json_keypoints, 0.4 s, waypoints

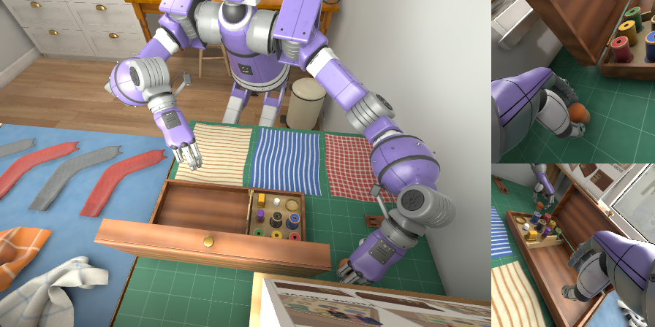R 532 45 903, 11 13 -99, 63 76 17, 35, tips 15 22 124, 23 72 126, 6 72 125, -10 40 66. L 613 496 793, 3 -1 -100, -91 41 -4, 39, tips 15 -20 124, 24 -73 125, 6 -73 125, -10 -40 66. Base. Camera 815 311 1379, -54 -22 -81, -37 93 0
{"right": {"points": [519.0, 29.4, 1021.5, 515.0, 23.7, 898.6, 549.4, 65.7, 907.8], "thumb": [15.2, 22.0, 124.1], "index": [23.5, 72.3, 125.8], "middle": [6.0, 71.9, 125.1], "ring": [-10.0, 40.2, 65.7]}, "left": {"points": [608.7, 497.3, 913.0, 586.1, 508.0, 792.1, 639.4, 483.7, 794.2], "thumb": [15.0, -19.7, 124.2], "index": [23.8, -73.4, 125.4], "middle": [6.3, -73.2, 125.1], "ring": [-10.0, -40.2, 66.1]}, "base": [0.0, 0.0, 0.000]}

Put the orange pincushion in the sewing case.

{"right": {"points": [519.0, 29.4, 1021.5, 515.1, 23.8, 898.6, 549.3, 65.6, 907.8], "thumb": [15.1, 21.6, 124.0], "index": [23.9, 72.5, 125.8], "middle": [6.0, 71.3, 125.1], "ring": [-10.0, 40.4, 65.9]}, "left": {"points": [608.6, 497.1, 913.1, 595.9, 503.6, 792.5, 629.6, 488.2, 793.8], "thumb": [14.9, -22.5, 124.3], "index": [24.0, -68.5, 125.6], "middle": [6.3, -67.9, 125.2], "ring": [-9.9, -40.2, 66.2]}}
